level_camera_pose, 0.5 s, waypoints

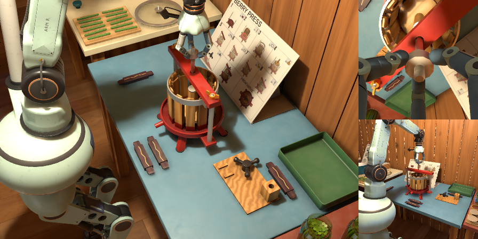R 34 802 1024, 0 100 0, 77 0 63, 28, tips 0 -21 146, 20 11 146, -19 11 146. Base. Camera 1136, -1 73 68, 100 1 0
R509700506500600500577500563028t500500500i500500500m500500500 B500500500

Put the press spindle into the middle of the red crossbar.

R509702506500600500577500563013t500514493i482490490m518489490
